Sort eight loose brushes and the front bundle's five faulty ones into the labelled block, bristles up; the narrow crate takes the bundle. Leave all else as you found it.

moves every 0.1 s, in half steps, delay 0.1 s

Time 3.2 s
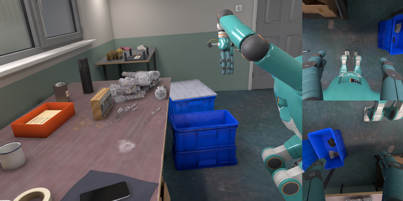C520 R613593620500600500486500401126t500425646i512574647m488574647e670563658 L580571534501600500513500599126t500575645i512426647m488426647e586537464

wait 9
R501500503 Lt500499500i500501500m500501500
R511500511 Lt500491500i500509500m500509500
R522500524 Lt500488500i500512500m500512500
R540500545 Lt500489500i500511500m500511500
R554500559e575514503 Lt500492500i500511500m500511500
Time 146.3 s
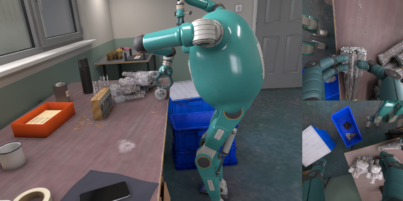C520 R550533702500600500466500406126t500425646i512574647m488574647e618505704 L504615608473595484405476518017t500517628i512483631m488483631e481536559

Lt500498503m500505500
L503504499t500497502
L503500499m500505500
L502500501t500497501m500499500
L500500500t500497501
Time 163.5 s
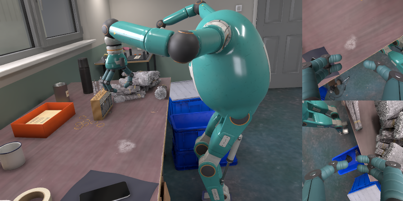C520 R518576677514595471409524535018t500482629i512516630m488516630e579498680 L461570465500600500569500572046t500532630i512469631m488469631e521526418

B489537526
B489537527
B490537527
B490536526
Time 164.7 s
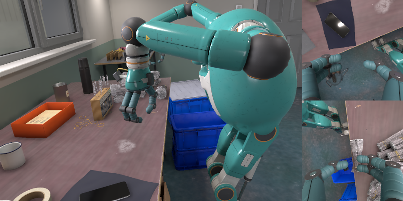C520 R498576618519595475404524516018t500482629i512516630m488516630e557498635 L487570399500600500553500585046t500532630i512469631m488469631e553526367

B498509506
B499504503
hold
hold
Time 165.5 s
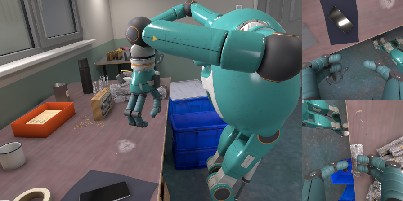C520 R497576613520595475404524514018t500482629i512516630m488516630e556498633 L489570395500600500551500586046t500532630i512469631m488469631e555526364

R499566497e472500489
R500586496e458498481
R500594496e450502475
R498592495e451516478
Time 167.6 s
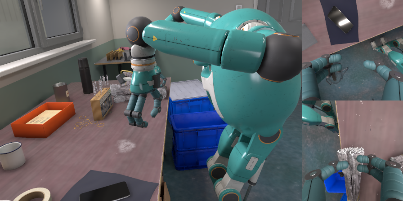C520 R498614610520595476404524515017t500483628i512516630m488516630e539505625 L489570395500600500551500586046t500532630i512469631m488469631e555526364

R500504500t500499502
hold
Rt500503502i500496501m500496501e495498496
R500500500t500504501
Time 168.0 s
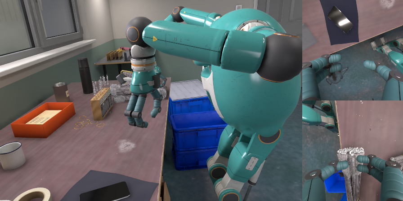C520 R498614610520595476404524515016t500483628i512516630m488516630e538505625 L489570395500600500551500586046t500532630i512469631m488469631e555526364

R499496502i500495500m500495500
Rt500503501i500501500m500495500
Rt500503501m500495500
Rm500499500
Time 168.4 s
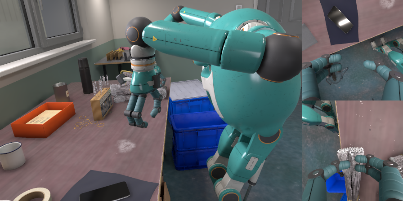C520 R498613610520595476404524515009t500487629i512514631m488511631e539504625 L489570395500600500551500586046t500532630i512469631m488469631e555526364

Rt500500499i500497499m500498499
Rt500501498i500495498m500497497
hold
Rt500502499i500497499
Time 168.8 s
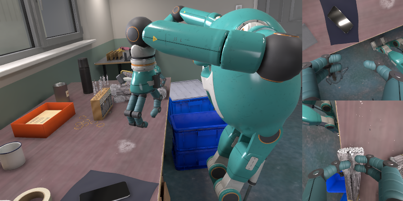C520 R498613610520595476404524515006t500488629i512511630m488511630e539504625 L489570395500600500551500586046t500532630i512469631m488469631e555526364

Rm500497499
R500500500499500497500
R499498497498498495500t500502499i500498499
R498498495497498492500t500503499i500497499m500496499
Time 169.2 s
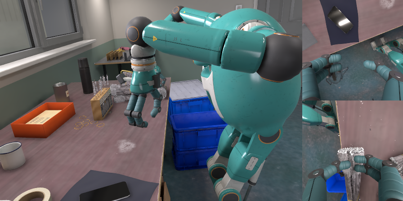C520 R498613610522594475404526514005t500488629i512511630m488510630e538505624 L489570395500600500551500586046t500532630i512469631m488469631e555526364

R496496494497498492500
R497496492498498495500t500503498e481496483
R498496488499500497500t500504498i500497499m500496499
R496498488t500505498i500496499
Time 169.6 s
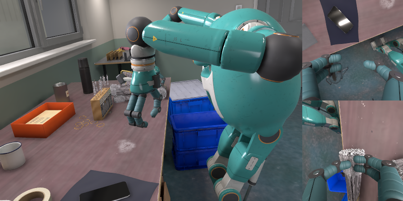C520 R498612608526593474405530512004t500488629i512510629m488509630e534504621 L489570395500600500551500586046t500532630i512469631m488469631e555526364

Rt500506497m500495498
Ri500495498
R500500500
hold
hold
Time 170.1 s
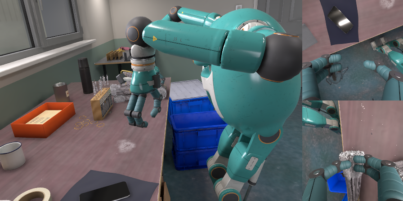C520 R498612607526593474405530513003t500489629i512509630m488509631e534504621 L489570395500600500551500586046t500532630i512469631m488469631e555526364

R499500497498498495500
R499498493498498490500
R496498488498498488500e473504476
R494496482498498490500e472500473
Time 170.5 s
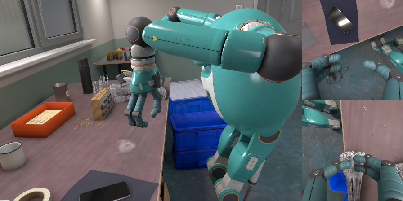C520 R497612606532591473407536511003t500489629i512509630m488509631e531505619 L489570395500600500551500586046t500532630i512469631m488469631e555526364

R495494476e483500484
R496494472e495500496
R494492472500500500500
R495496474e498502499
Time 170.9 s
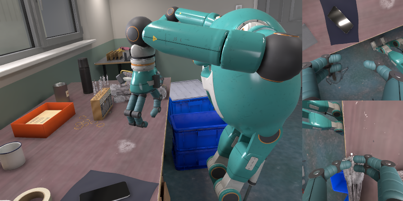C520 R496611600534590472408538510003t500489629i512509630m488509631e529505616 L489570395500600500551500586046t500532630i512469631m488469631e555526364

R496498483
hold
hold
hold
R500484500e510494508
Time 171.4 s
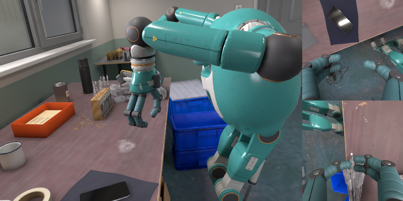C520 R496610598534590472408538510003t500489629i512509630m488509631e529505616 L489570395500600500551500586046t500532630i512469631m488469631e555526364

R500466500e521488517
R500448496501500503500
R498436490502502505500
R495426481502504512500
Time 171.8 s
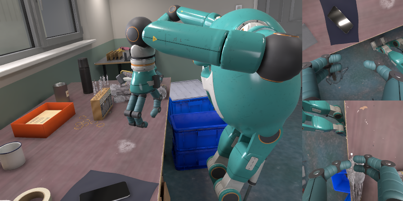C520 R496602597533591473407536510003t500489629i512509630m488509631e535500620 L489570395500600500551500586046t500532630i512469631m488469631e555526364

R496420472503504519500
R497420471504504521500
R496426472503504519500
R496444479503504514500
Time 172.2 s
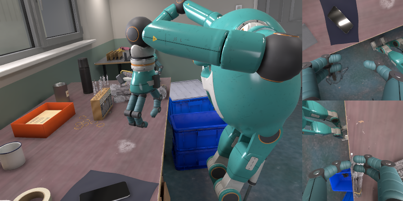C520 R495585592519595475404523514003t500489629i512509630m488509631e547491625 L489570395500600500551500586046t500532630i512469631m488469631e555526364

R497464486502502510500i500494497
R499484493
hold
hold
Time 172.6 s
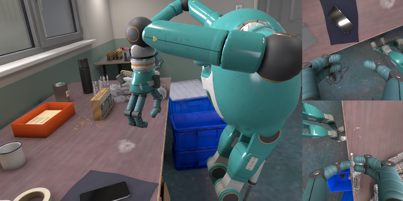C520 R494578589513596476403517516003t500488629i512509630m488509631e550490626 L489570395500600500551500586046t500532630i512469631m488469631e555526364

hold
R500498500e504506506
Re505518513
Re508524518
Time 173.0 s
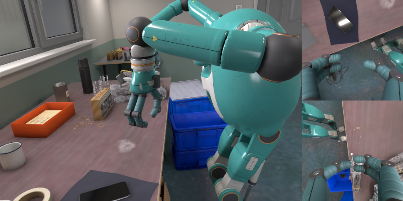C520 R494578589513596476403517516003t500488629i512509630m488509631e551492627 L489570395500600500551500586046t500532630i512469631m488469631e555526364

R500502500e504526517
Re505520515
Re504518512
Re505518513
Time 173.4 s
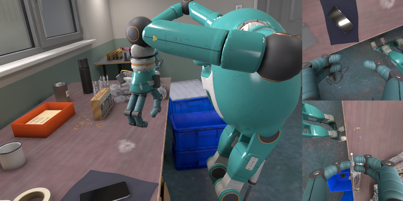C520 R494578589513596476403517516003t500488629i512509630m488509631e552497630 L489570395500600500551500586046t500532630i512469631m488469631e555526364

hold
Re505516509 Le499500502
hold
Ri500494496m500496499
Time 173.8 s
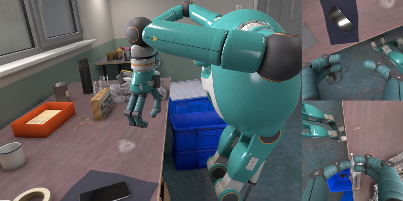C520 R494578589513596476403517516003t500488629i512509630m488509631e553500632 L489570395500600500551500586046t500532630i512469631m488469631e556525364

hold
hold
hold
hold
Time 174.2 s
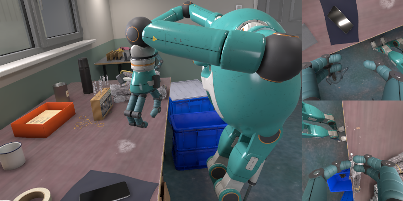C520 R494578589513596476403517516003t500488629i512509630m488509631e552500632 L489570395500600500551500586046t500532630i512469631m488469631e555526364

hold
R501498503
R502496505
R503494508
R503494508500502500500e507492503
R504492510e508488501
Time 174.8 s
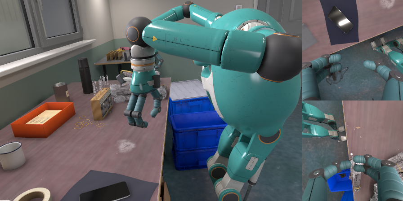C520 R495577591513596476403517516003t500488629i512509630m488509631e554499632 L489570395500600500551500586046t500532630i512469631m488469631e555526364

R504490510e510492502
R507490514500502500500e511494505
R507490516e514490502 Le501500498
R508488516500502500500e515488500
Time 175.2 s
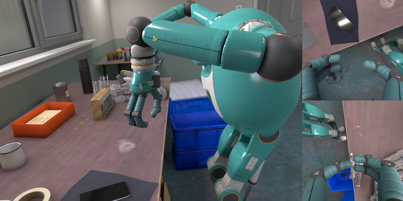C520 R496575593512596475403517518003t500488629i512509630m488509631e556497632 L489570395500600500551500586046t500532630i512469631m488469631e556525364

R509490515500504500500e516496504
R509486515500504500500e520494504
R511490515500504500500e517492501
R511490515500504500500e518494503
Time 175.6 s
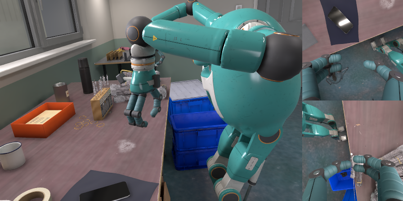C520 R498573597512596475403517520003t500488629i512509630m488509631e560496633 L489570395500600500551500586046t500532630i512469631m488469631e555526364

R512490513500504500500e518496503
R512490513e518496503
R513492512500504500500e517502505
R513494510e517502505
